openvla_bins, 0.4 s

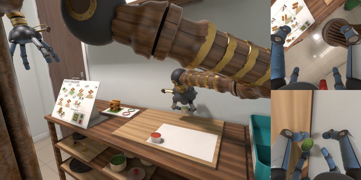R 312 87 905, 36 53 77, 82 -57 0, 64, tips 0 -44 179, 42 0 178, 0 40 178, -45 1 179. L -492 -132 727, 24 93 27, 84 -7 -54, 195, tips 0 110 179, 110 0 179, 0 -110 179, -110 0 179. Camera 411, -6 -97 -23

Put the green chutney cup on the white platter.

60 112 162 126 107 123 86 128 127 128 129 128 128 128 130 129 127 129 129 128 128 128 128 128 128 255 128 128 128 128 128 128 128 128 128 128 128 128
